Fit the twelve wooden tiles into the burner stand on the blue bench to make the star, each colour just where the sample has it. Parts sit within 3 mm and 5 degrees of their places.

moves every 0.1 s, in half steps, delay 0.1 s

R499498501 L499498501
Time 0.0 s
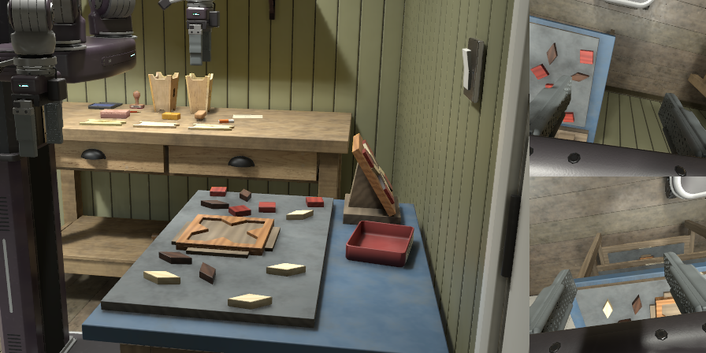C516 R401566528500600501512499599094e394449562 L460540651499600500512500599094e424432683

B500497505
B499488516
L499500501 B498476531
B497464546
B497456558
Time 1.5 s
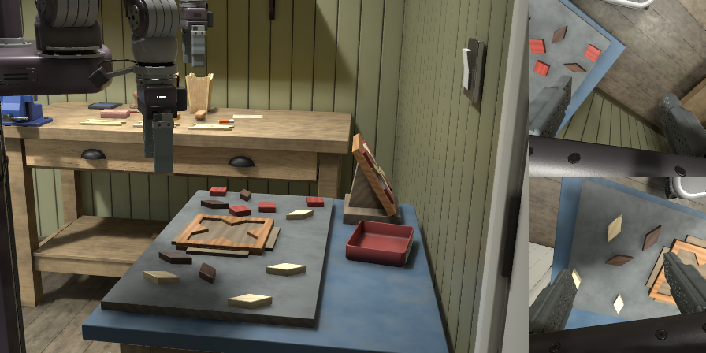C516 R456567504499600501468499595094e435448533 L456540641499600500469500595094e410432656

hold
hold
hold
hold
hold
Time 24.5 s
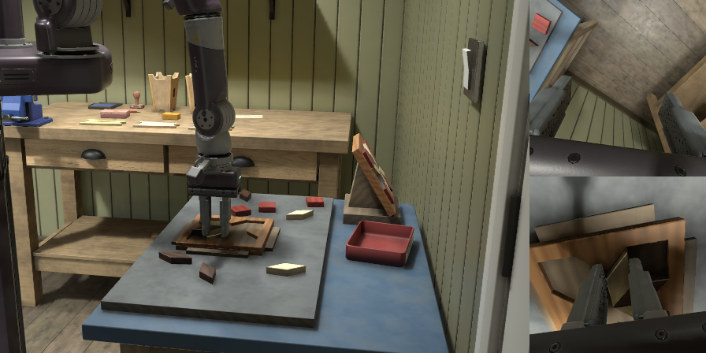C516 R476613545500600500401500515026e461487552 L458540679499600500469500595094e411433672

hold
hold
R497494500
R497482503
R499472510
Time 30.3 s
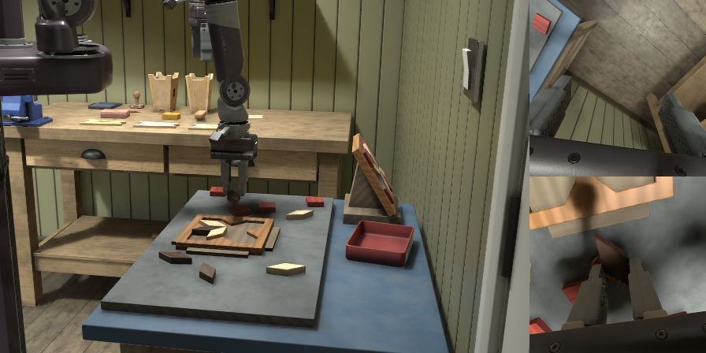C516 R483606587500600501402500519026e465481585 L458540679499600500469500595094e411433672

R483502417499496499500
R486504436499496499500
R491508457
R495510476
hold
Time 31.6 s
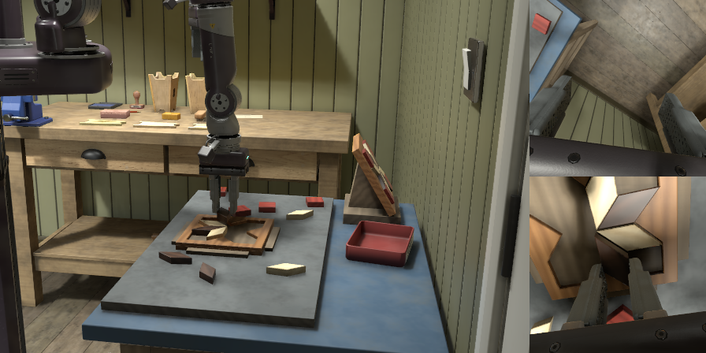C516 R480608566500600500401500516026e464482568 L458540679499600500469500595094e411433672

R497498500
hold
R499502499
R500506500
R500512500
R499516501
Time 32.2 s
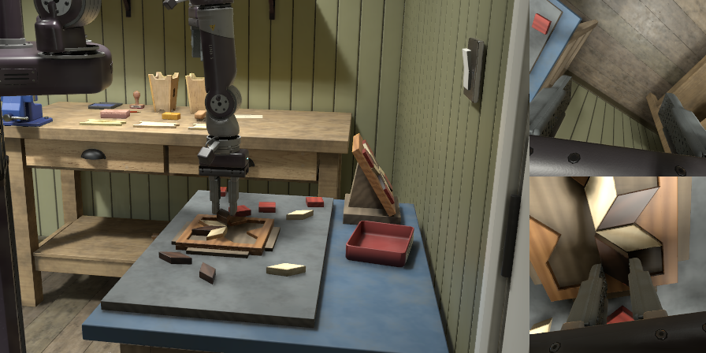C516 R480609567500600500401500516026e465483568 L458540679499600500469500595094e411433672

R497514500
R497510500
R499504501
hold
hold
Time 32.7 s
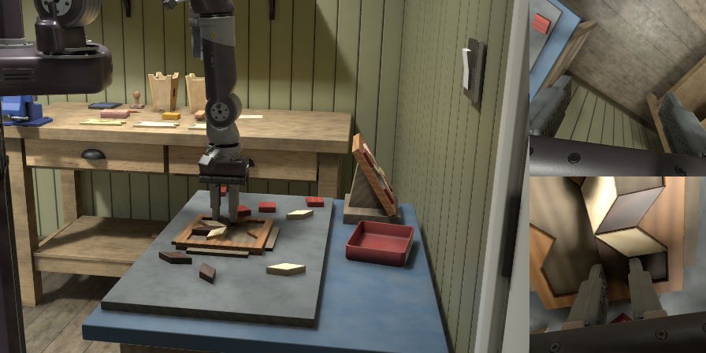C516 R480613567500600500401500516026e466487568 L458540679499600500469500595094e411433672

R497500500500500500510
R497500500500500500504
hold
hold
hold
hold
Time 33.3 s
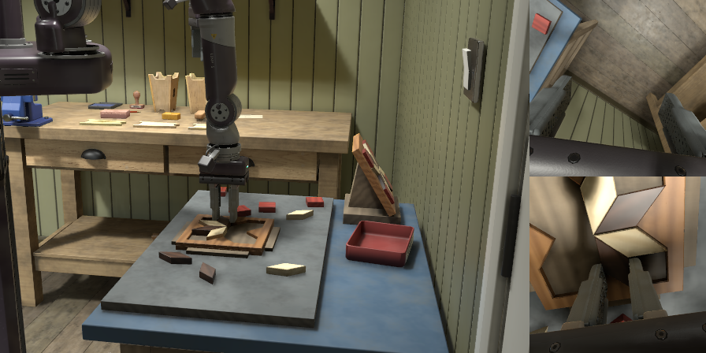C516 R480613567500600500401500516030e466487568 L458540679499600500469500595094e411433672

R499496501
R499492501
R497488500
R496480504500500500503
R496474513500502500504
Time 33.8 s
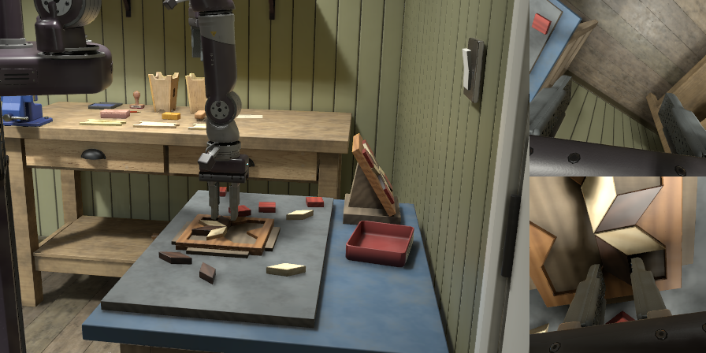C516 R479611567500600500401500516033e465486569 L458540679499600500469500595094e411433672

R494478530500510500500
R495484547500520500503
R493490558500530500500
R492496563500536500500
R490498564501536501500
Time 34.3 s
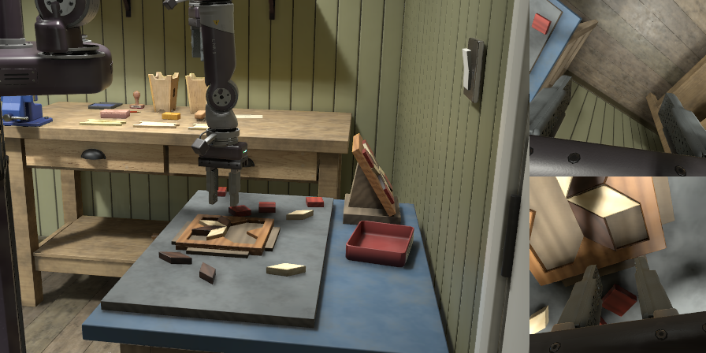C516 R478607578500600500406500533037e465481576 L458540679499600500469500595094e411433672

R489498563501536501504
R489500563500538500500e495502553
R492500563500538500500e494502551
R493498564500538500500e490502553
R492498566500538500504e487502550
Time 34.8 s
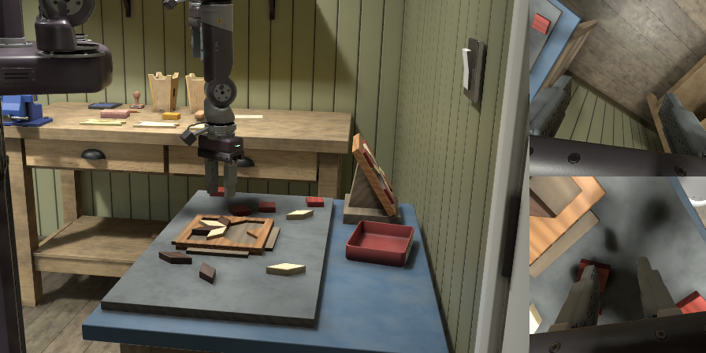C516 R476607595500600500423500564041e465481591 L458540679499600500469500595094e411432672

R492498563500536500500
R492498563500536500500
R490498564501538499500
R490500561501538499504
R493498561501538501500
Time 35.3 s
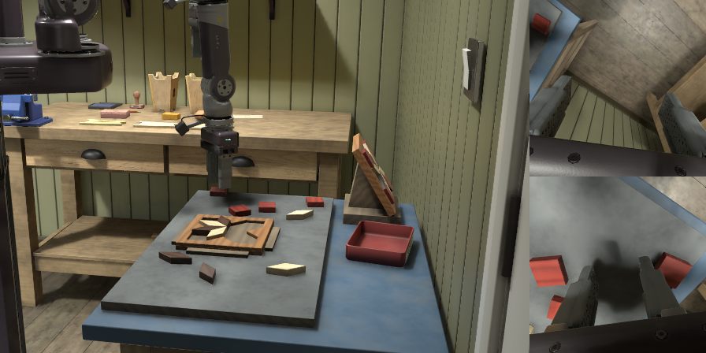C516 R474607613500600500451500587049e462481605 L458540679499600500469500595094e411432672

R491500557501538501503
R491500549500536500500
R492502541500536500500
R494504533503538500500
R495506523503536500500
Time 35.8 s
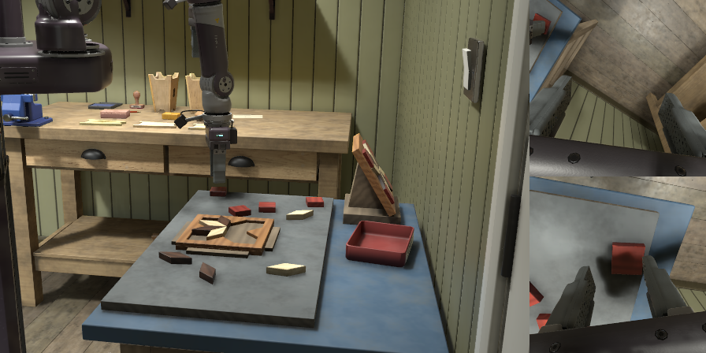C516 R472608627500600499485501599052e457483616 L458540680499600500469500595094e411432672

R496506513500528500500
R497506506500518500500
R499502501501508499500
hold
hold
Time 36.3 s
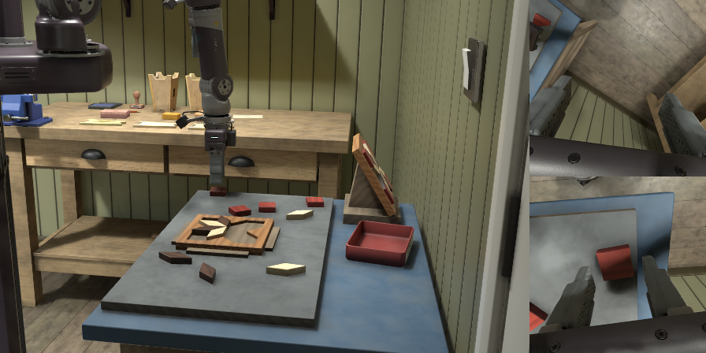C516 R472609629500600500504500600052e457485618 L458540680499600500469500595094e411432672

hold
hold
hold
R500500497
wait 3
R499512499500500500494
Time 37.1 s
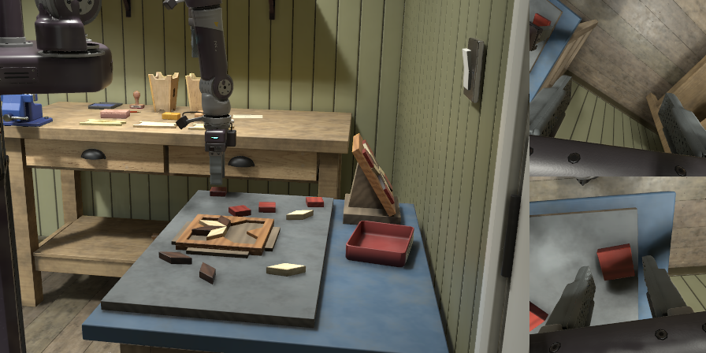C516 R472609629500600500504500600052e457485618 L458540680499600500469500595094e411432672

R500524497
R500524497
R499518499
R499510499
hold
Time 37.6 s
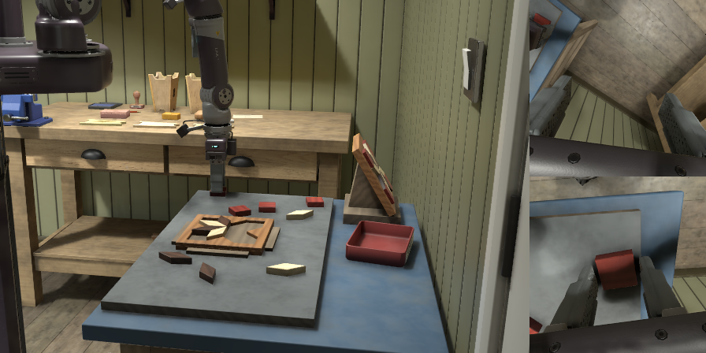C516 R472615629500600500504500600046e458490618 L458540680499600500469500595094e411432672

hold
R497498500500500500488
hold
R499498499
hold
R499498499500502500496
hold
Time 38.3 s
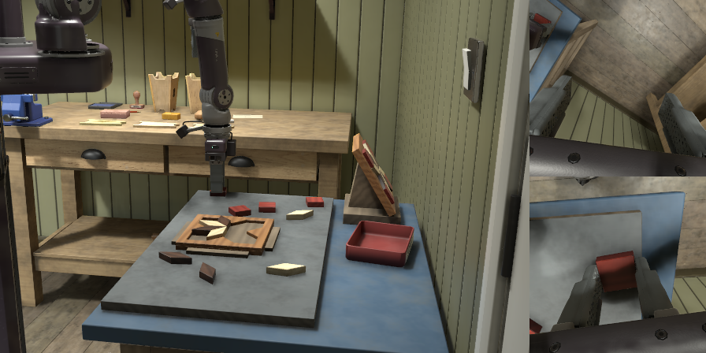C516 R472615629500600500504500600038e458490618 L458540680499600500469500595094e411432672

R499498499500500500500
hold
hold
R500486500
R498472496
R497458476
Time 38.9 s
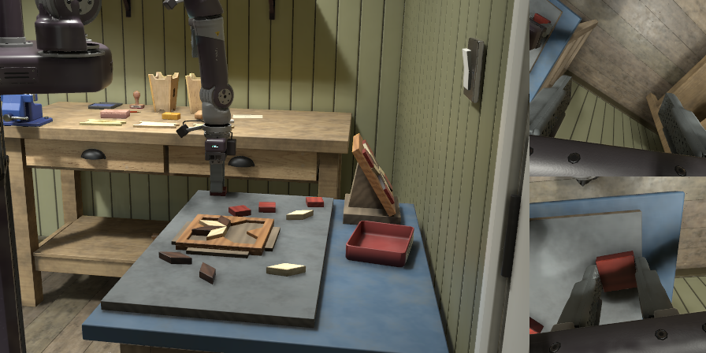C516 R472614629500600500504500600038e458489618 L458540680499600500469500595094e411432672

R498452452500502500500
R496468424500504500500
R498488404500506500500
R498498395499506501500
R498498395499504501500e542494430 Le501502501
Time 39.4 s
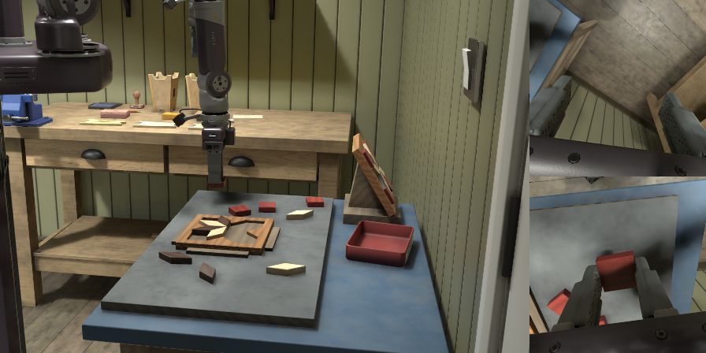C516 R472605613500600501507499600038e460479607 L458540680499600500469500595094e411432672

R497498394500504500500e539496422
R498500395500506500500e523500413
R498500395497506500500e514502410
R497500402497504500500e509502413
R499502415499504499500
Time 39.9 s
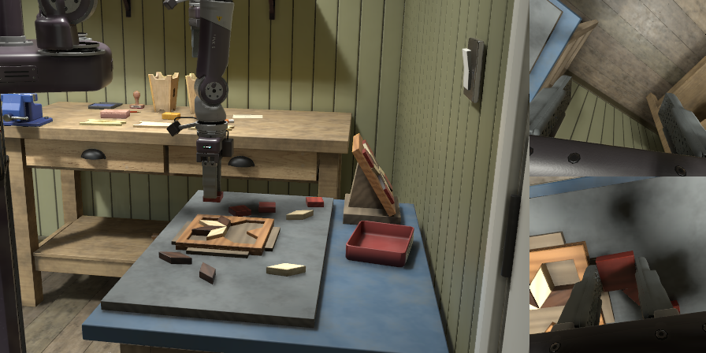C516 R472605585499600501512500599038e468478584 L458540679499600500469500595094e412432672

R498506434499506499500
R498508458
R498510479
R498506493500502500500
R499500499
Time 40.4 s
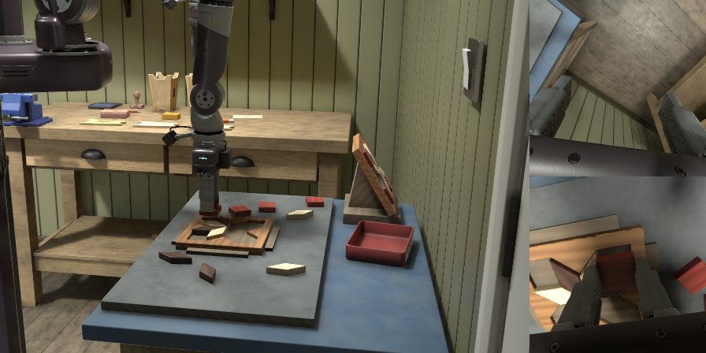C516 R471607569500600500515500599038e469480570 L458540679499600500469500595094e412432672

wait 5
R499498501
hold
hold
R496504502
R494508500
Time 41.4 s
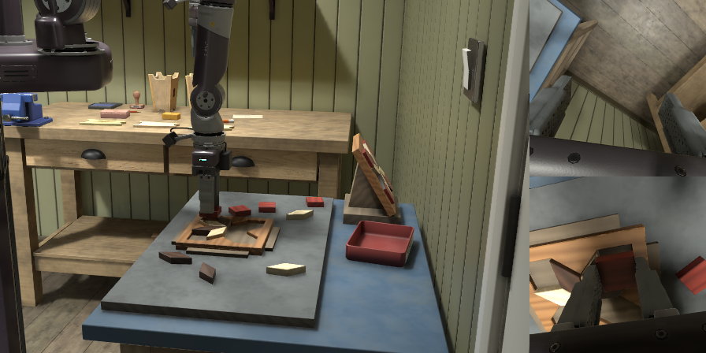C516 R472607569500600500516500599038e469480569 L458540679499600500469500595094e412432672

R494512500
R497514500
R499510501
R497506500
hold
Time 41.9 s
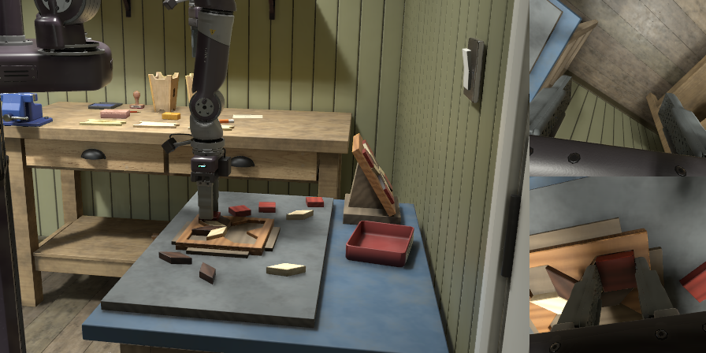C516 R471611569500600500516500599038e470484569 L458540679499600500469500595094e412432672

R497500500
hold
hold
R497498500500500500510
R499498501500500500504
hold
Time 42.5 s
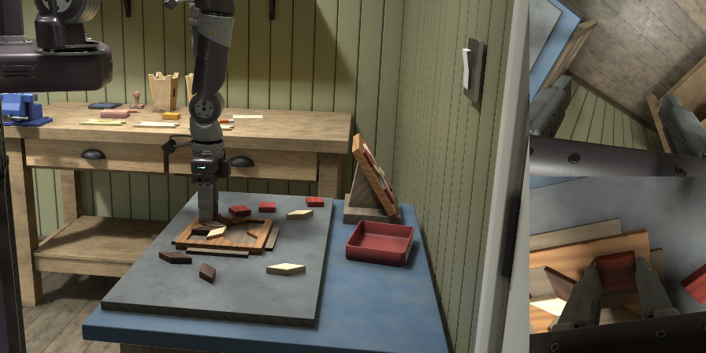C516 R471612569500600500516500599040e470484569 L458540679499600500469500595094e412432672

hold
R500492500
R500480500
R520474508499498499500
R552480520500494500500
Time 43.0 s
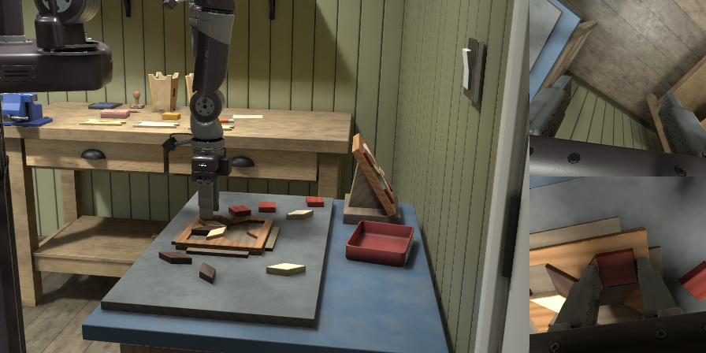C516 R471610569500600500516500599042e470482569 L458540679499600500469500595094e412432672

R578488530500490500500
R594494534500488500500
R596498534500488500500
R596498534500488500500
R595496535500488500500
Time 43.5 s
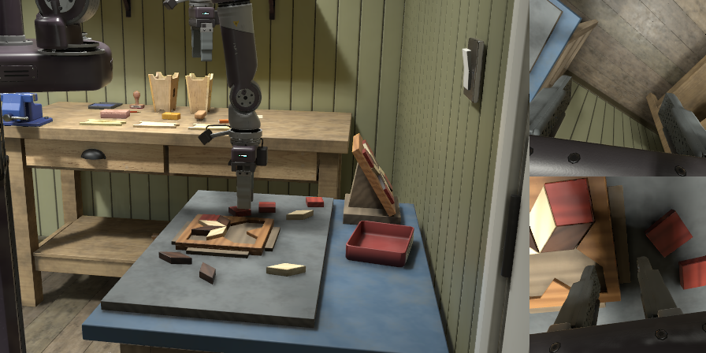C516 R493607576500600500507500600042e473483577 L459540679499600500469500595094e412432672

R595496535501486499500
R586500530501486499500
R573504526501488499500
R553506519500490497500
R530510511500492497500
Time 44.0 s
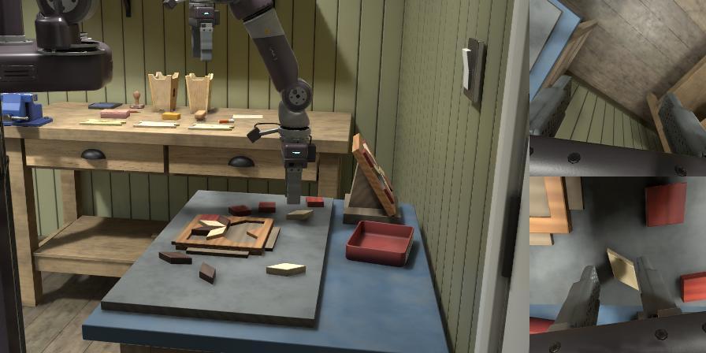C516 R518608585499600500494500600042e478493582 L458540679499600500469500595094e412432672

R512510505501494499500
hold
hold
R497498500
hold
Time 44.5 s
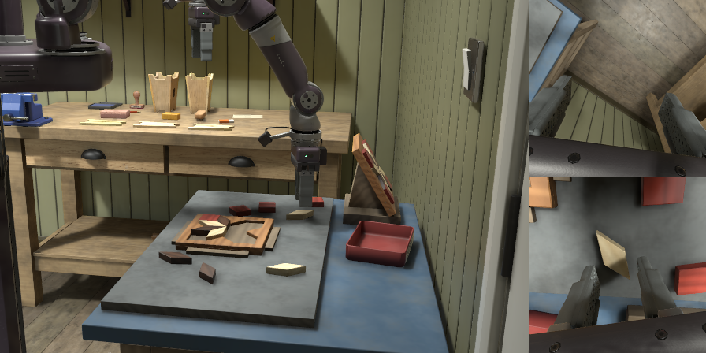C516 R522610587500600500490500599042e479497583 L458540679499600500469500595094e412432672

R500506500499500499493
R500518500
R500524500
R499522499
R499514499
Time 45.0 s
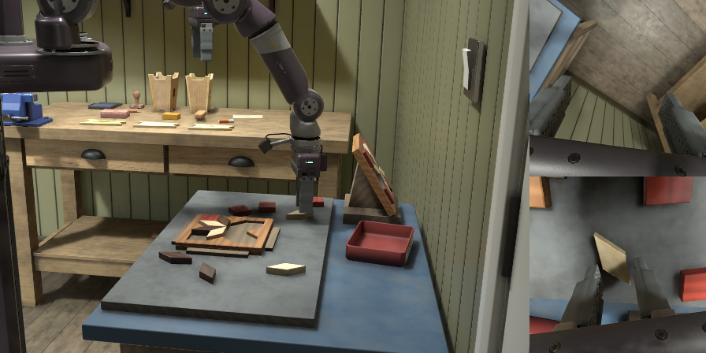C516 R523614587500600500490500599035e479501583 L458540679499600500469500595094e412432672

R497504500
hold
R497498500
R497498500500500500488
hold
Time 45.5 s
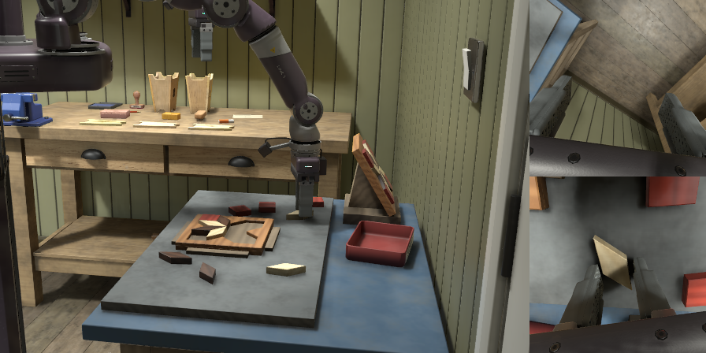C516 R522615586500600500490500599035e479503583 L458540679499600500469500595094e412432672

hold
hold
R500498500500500500496
hold
R497498500
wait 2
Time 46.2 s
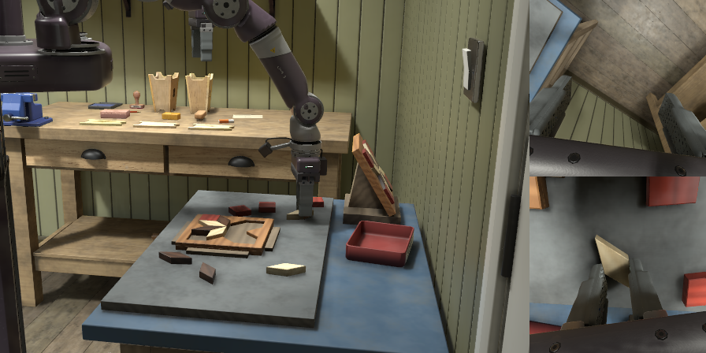C516 R523615586500600500490500599026e479503583 L458540679499600500469500595094e412432672

R497484500
R494468497
R475456486500492500500
R451452471500482500500
R427468455500472500500
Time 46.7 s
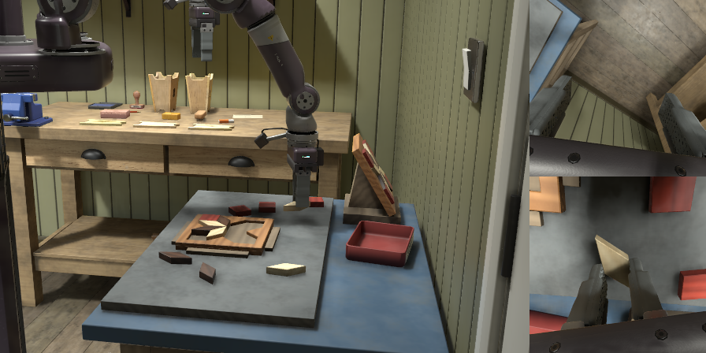C516 R519608584501600500485500599026e479496582 L459540679499600500469500595094e412432672

R413488445499468501500
R407496442499468501500
R410498445499466501500
R420502451499466501500
R434506459499468501500
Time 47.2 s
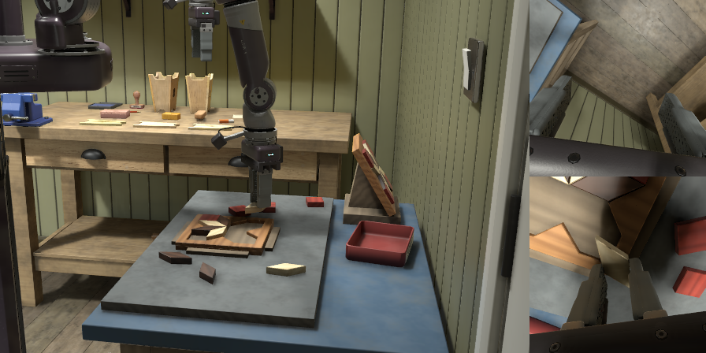C516 R496606570501600500456500590026e474483573 L458540679499600500469500595094e412432672

R456508474499474501500
R475510486499482501500
R488506495
R496502499500498500500
R499498501
